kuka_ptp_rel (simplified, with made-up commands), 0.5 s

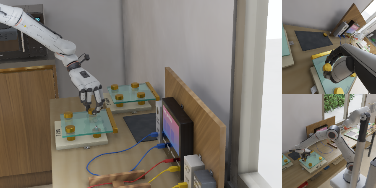R joints -30 28 102 -64 65 94, 625 181 82, 0 0 -100, 62 -79 0, 30, tips 20 40 177, 35 90 178, 9 92 178, -14 61 79, -31 60 72. Torso joints 510. Base. Camera 554 -1736 829, 14 93 -34, 99 -16 -3

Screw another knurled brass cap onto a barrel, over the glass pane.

PTP_REL {A1 -0.33, A2 6.55, A3 -10.68, A4 2.00, A5 17.89, A6 5.19}
GRIP(14.7)
